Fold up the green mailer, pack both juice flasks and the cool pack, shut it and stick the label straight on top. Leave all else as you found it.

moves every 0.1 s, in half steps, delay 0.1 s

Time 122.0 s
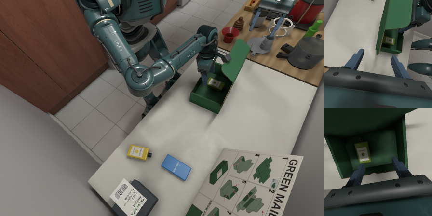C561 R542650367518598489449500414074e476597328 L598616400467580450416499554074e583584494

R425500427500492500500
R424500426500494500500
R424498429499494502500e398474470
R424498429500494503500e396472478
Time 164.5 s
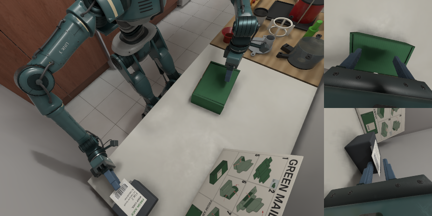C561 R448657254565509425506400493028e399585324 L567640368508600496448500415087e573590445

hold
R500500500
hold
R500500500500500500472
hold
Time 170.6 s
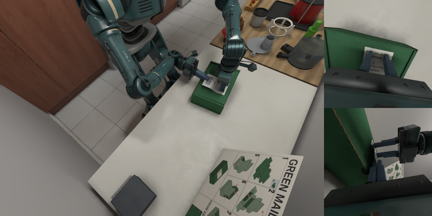C561 R544655370574509433507400495000e468628345 L562657361509600496450501414030e566598437

hold
hold
R500500500501498498513
hold
hold
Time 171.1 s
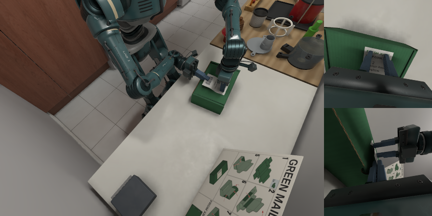C561 R544655370574508434506400495005e467628345 L562657361508600496450500413030e566598437

hold
R501502498
R500500500
R497496500
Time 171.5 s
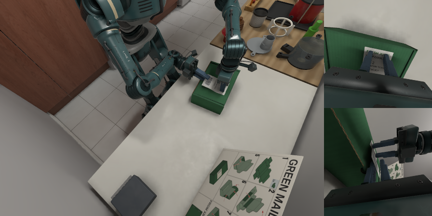C561 R544654370575508434506400494013e467628344 L562657361508600495450500414030e566598437

R497494500
R488496505e485510503
R471498513e468524510
R451496503e443528502 L499510502
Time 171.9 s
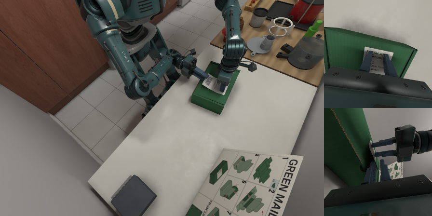C561 R542653371575509434506400494013e466628344 L562657361508600495450500414030e566598437

R436490480500502500500e418520486 L497496500
R429484454e412496466 L481486510
R431480435e418468445 L456484525500500500500
R436480424e423452439 L454496530
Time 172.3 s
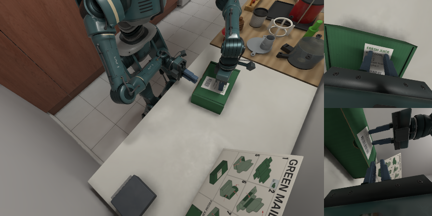C561 R528650365574509434507400494013e450632341 L559655362508600496450500414031e566598438

R440482422e424446445 L473512517
R447484433e430448455 L489522507
R460488448 L497522500
R473492467 L500518500
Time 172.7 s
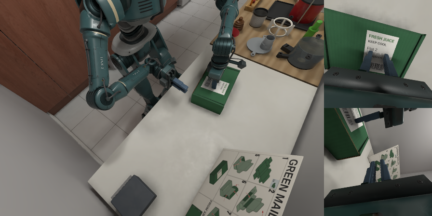C561 R516647351574509434507400494013e434620329 L553657366508600496450501413030e567600441

L500520500
R501502496 L499512502
L499496502
L483486512e507490504
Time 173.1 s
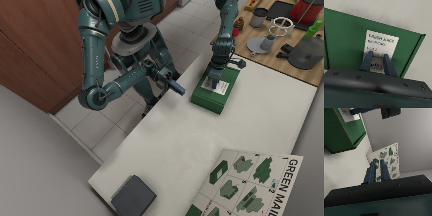C561 R513646347574509434506400494013e429617327 L553657366508600496450500413030e567600441

L458484525
L456494525
L472512515
L491522505
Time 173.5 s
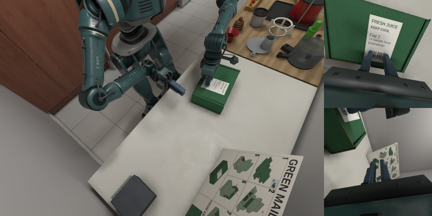C561 R513646347574508433506400494013e429617327 L546655370508600496450500414031e568600442

L499524502
L500518500
hold
L500520500
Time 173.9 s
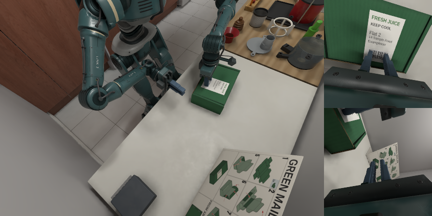C561 R513646347574508433506400495013e429617327 L545658370508600495450500413030e568602443

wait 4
R501502496
hold
hold
hold
R501500498500500500540 L500498500500500500540
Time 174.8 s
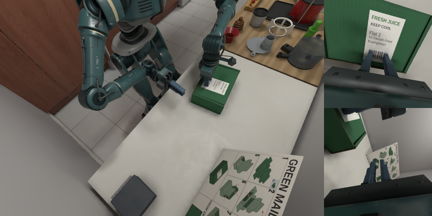C561 R513646347574508433506400495013e429617327 L545658370508600495450500413030e568602442

R501500498500500500540 L502476504
R500500500500500500540 L512444517500500500500
R500500500500500500540 L522430539
R500500500500500500536 L534442559e539468553
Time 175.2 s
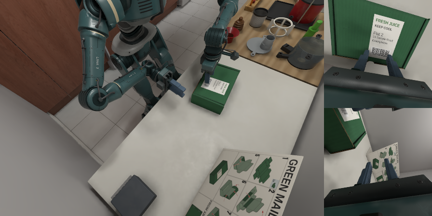C561 R513646346574508433506400495039e429617327 L547649373508600495450500413052e570599444

L544462575
L549470585
L549472588
L549470585
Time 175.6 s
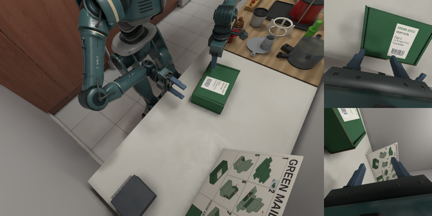C561 R513646346574508433506400495070e429617327 L556641390508600495450500414070e578594460

L546472580
L536478563
L526486547
L514494524
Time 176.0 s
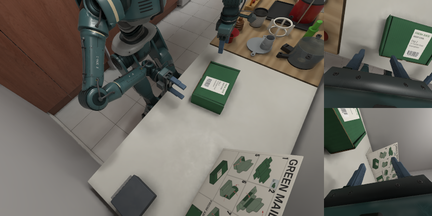C561 R513646346574508433506400495070e429617327 L565635406508600495450500414070e582591478

L505498507
hold
hold
hold
hold
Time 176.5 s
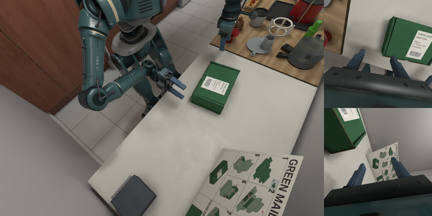C561 R513646346574508433506400495070e429617327 L566634408508600495450500414070e583591482

R500500503
hold
hold
hold
hold
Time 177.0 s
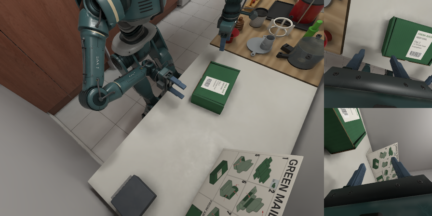C561 R513646347574508433506400495070e429617327 L566634408508600496450500414070e583591481

hold
hold
hold
hold
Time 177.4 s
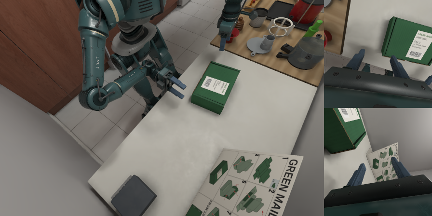C561 R513646347574508433506400495070e429617327 L566634408508600496450500414070e583591481

hold
hold
hold
hold
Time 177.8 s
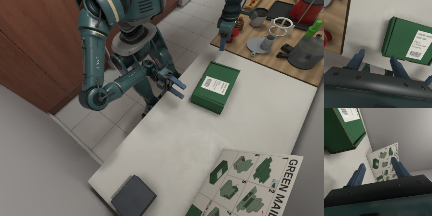C561 R513646347574508433506400495070e429617327 L566634408508600496450500414070e583591481

done
